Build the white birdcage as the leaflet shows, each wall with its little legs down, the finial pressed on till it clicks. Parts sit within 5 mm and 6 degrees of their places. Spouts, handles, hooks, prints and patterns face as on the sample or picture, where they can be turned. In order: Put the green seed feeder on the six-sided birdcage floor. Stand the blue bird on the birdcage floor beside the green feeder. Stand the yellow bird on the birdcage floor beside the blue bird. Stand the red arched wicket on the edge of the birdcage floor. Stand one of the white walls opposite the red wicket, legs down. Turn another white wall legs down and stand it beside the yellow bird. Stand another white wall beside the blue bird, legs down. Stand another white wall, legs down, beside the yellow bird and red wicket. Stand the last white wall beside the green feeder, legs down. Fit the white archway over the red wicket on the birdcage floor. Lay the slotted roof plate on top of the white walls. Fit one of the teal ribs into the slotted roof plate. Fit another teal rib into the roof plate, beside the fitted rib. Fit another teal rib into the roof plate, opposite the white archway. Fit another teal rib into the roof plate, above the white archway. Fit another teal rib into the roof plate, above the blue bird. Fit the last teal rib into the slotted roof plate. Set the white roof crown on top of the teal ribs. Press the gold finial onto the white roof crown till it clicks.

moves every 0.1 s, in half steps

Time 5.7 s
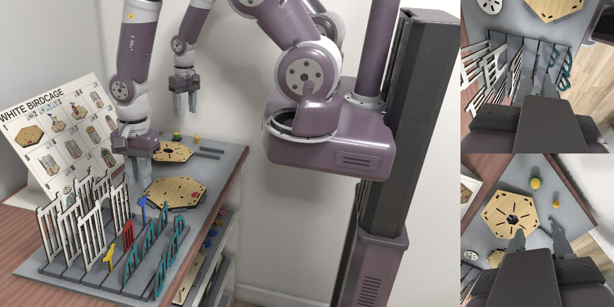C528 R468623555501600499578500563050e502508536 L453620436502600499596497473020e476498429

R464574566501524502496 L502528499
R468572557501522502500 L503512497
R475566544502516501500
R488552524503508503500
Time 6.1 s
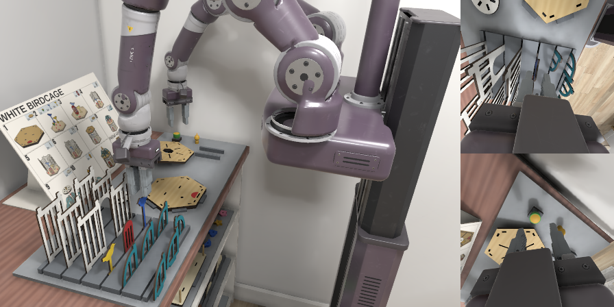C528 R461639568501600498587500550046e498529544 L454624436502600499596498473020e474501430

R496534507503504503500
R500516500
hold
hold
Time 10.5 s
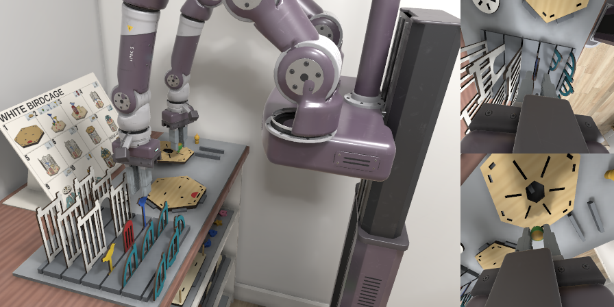C528 R467640523500600500564499577024e492518517 L453624436502600499596498473020e475501430

R519494389498474501500
R519494389500474500500
R519494389500476500500
R520494391498476499500
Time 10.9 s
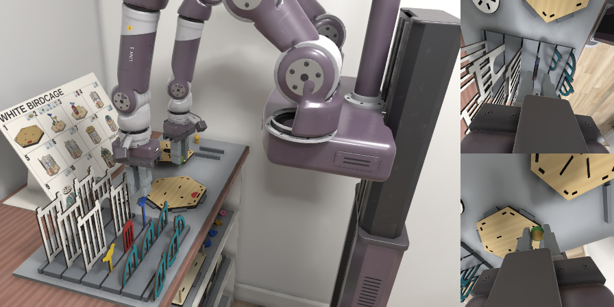C528 R471639499500600501549499587024e492515499 L453624436502600499596498473020e475501430

R520494391498474499500
R520496393498474501500
R517502404498478501500
R514508423498482501500
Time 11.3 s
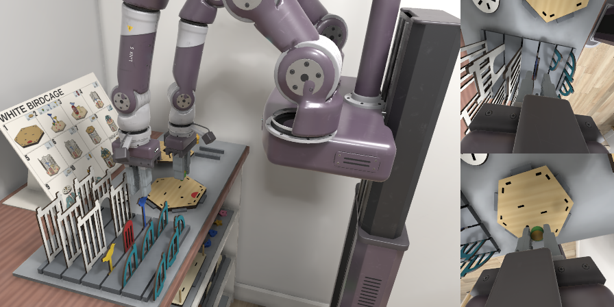C528 R474638477500600501532499595024e495514482 L453624436502600499596498473020e475501430

R509518456
R504524484
R501522498
R502516499500498500500
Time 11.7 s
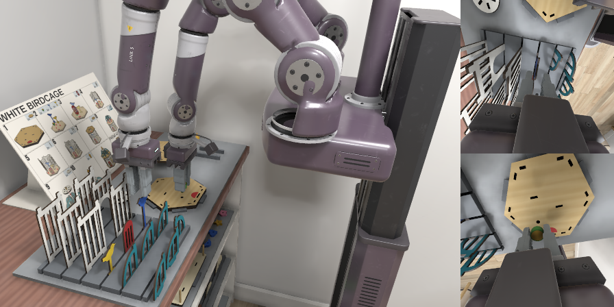C528 R475643471500600500528500596024e495519477 L453624436502600499596498473020e474501430

R502508499
hold
R502498501
hold
hold
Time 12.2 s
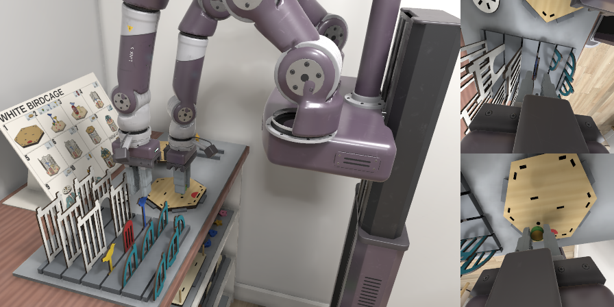C528 R475644471500600500527500596024e494520477 L453624436502600499596498473020e475501430

hold
hold
R503500503
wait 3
R501502502
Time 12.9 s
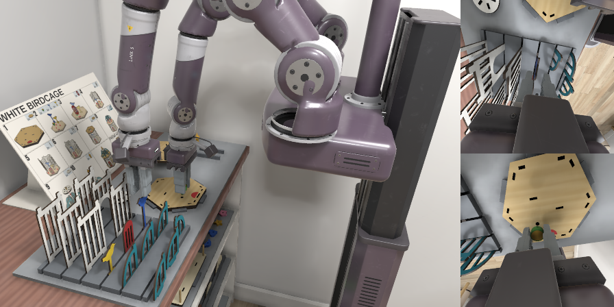C528 R475644471500600500527500596024e494520477 L453624436502600499596498473020e475501430

R501508502
R501510502
R499510502499500498500
R501508502
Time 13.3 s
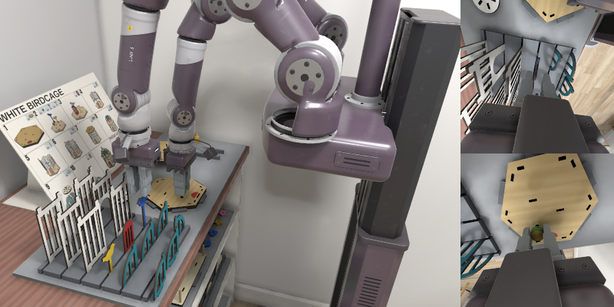C528 R475647472501600500527499596024e493522478 L453624436502600499596498473020e475501430

R502506501
R502504501
R502504499
hold
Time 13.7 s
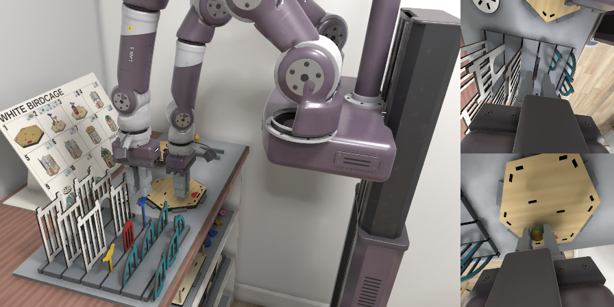C528 R475648472501600500527499596024e493524478 L453624436502600499596498473020e475501430

hold
hold
R502506501
R502512501
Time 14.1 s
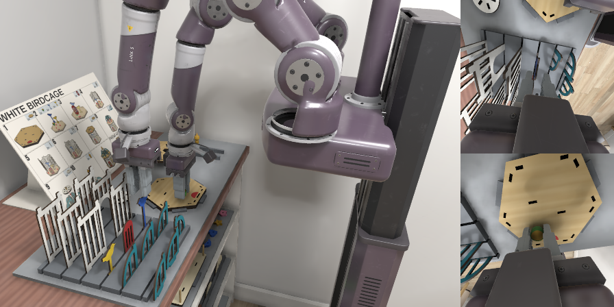C528 R475649472501600500527499596024e493524478 L453624436502600499596498473020e475501430

R502514501
R502512501
hold
hold
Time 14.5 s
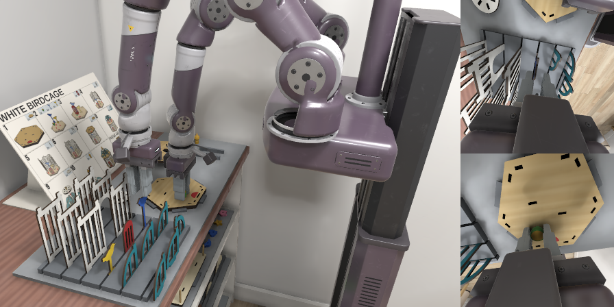C528 R475650472501600500527500596024e493526478 L454624436502600499596498473020e474501430

R502506501
R502500501
hold
hold
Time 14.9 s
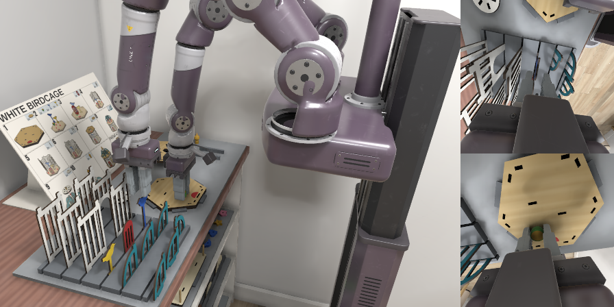C528 R475650472501600500527500596024e493525478 L453624436502600499596498473020e474501430

hold
R502498501501500502516
hold
R502498499500500500500
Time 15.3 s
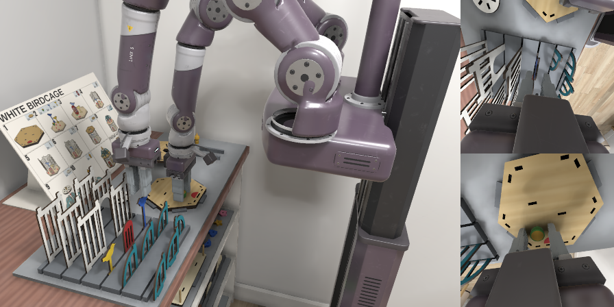C528 R475650472500600500527500596040e493525478 L453624436502600499596498473020e475501430

hold
hold
hold
R502490501 L503508503
R504476505 L501518504502502499500
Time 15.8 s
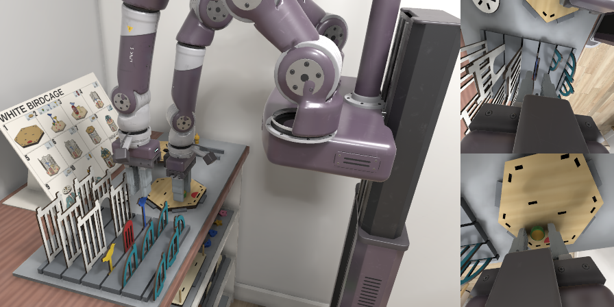C528 R475649472500600500527500596040e493525478 L453625436502600499596498473020e474502430

R505462519500496500500 L501528504
R506452538500490500500 L503534503
R510448559500484500500 L503530503
R515448575500480500500 L502520501500500500481
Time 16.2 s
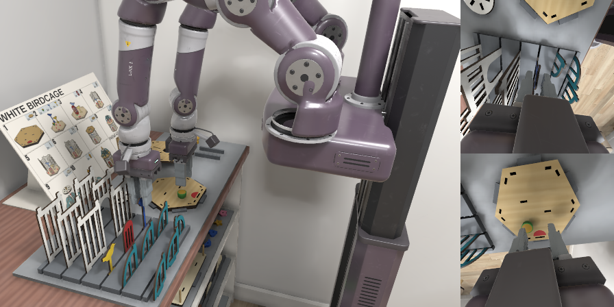C528 R476640479500600500520500598040e494515484 L453632437502600500596498472020e471508431

R517446583500480500500 L504510501
R515446585502480499500
R515448585502480499500
R515448583502480499500
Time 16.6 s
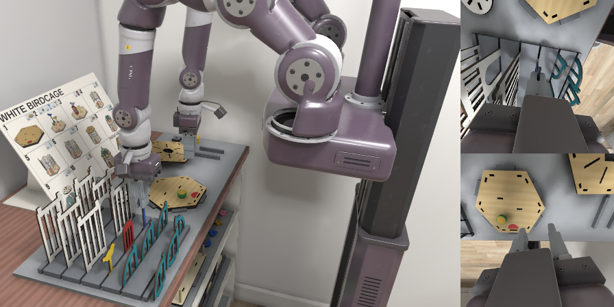C528 R479628497500600500505500600040e498503498 L453633437502600500596498472004e471509431

R515448583502478499500 L502500499500500500500
R513446584502478499500
R513446584502480499500
R515448583502480499500
